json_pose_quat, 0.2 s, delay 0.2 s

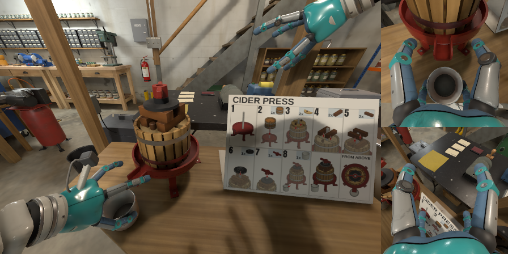R 486 -367 1106, 77 28 -57, -13 -80 -58, 126, tips 0 -72 123, 73 0 123, 0 73 123, -73 0 123. L 396 71 804, 56 -57 -60, -20 -80 57, 111, tips 0 69 123, 69 0 123, 0 -56 125, -57 0 125. Base. Head -17 30. Camera 163 -27 1098, 83 -25 -50, -29 -96 0
{"right": {"position": [0.486, -0.367, 1.106], "rotation": [0.249, -0.865, 0.190, -0.393], "gripper": 0.126, "thumb": [0.000, -0.072, 0.123], "index": [0.073, 0.000, 0.123], "middle": [0.000, 0.073, 0.123], "ring": [-0.073, 0.000, 0.123]}, "left": {"position": [0.396, 0.071, 0.804], "rotation": [0.320, 0.895, -0.001, 0.311], "gripper": 0.111, "thumb": [0.000, 0.069, 0.123], "index": [0.069, 0.000, 0.123], "middle": [0.000, -0.056, 0.125], "ring": [-0.057, 0.000, 0.125]}, "base": [0.000, 0.000, 0.000], "head": [-0.298, 0.524]}

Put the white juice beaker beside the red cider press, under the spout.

{"right": {"thumb": [0.000, -0.073, 0.122], "ring": [-0.073, 0.000, 0.122]}, "left": {"position": [0.427, 0.047, 0.802], "rotation": [0.315, 0.898, -0.001, 0.307], "gripper": 0.096, "thumb": [0.000, 0.070, 0.123], "middle": [0.000, -0.049, 0.125], "ring": [-0.051, 0.000, 0.125]}, "head": [-0.296, 0.524]}
